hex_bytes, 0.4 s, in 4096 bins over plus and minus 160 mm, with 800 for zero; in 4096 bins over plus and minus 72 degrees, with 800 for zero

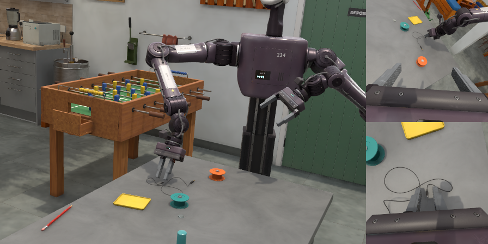R -31 656 1545, -24 87 -44, -88 0 47, 24. L 378 410 1654, -80 57 -18, -43 -35 83, 110. Base. Camera 688, 2 27 96, 100 -7 0

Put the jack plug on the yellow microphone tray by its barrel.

7B861E51180E8107F7C77800800800800800800000800800800
